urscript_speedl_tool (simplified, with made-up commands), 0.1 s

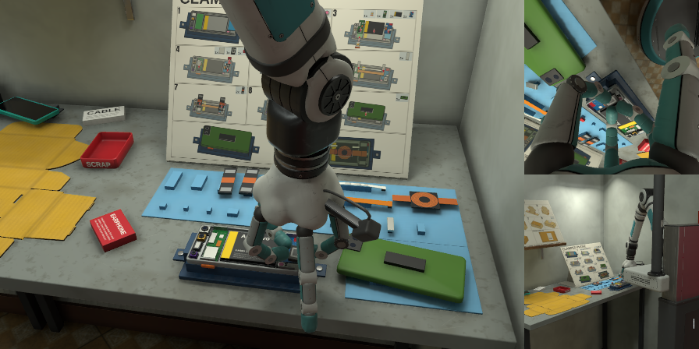R 23 442 456, -5 100 8, -98 -7 20, 13, tips 0 -15 132, 102 -33 138, 9 12 132, -8 12 133, -106 -34 135. Base. Camera 485, -2 57 82, 100 4 0

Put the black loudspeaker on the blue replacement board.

speedl(in_tool([0.003, 0.000, 0.027, 0.00, 0.00, 0.00]), a=5)
rq_move(238)
set_thumb([0.000, 0.000, 0.000])
set_index([0.000, 0.000, 0.000])
set_middle([0.000, 0.000, 0.000])
set_ring([0.000, 0.000, 0.000])
set_little([0.000, 0.000, 0.000])
set_base([0.000, 0.000, 0.00])
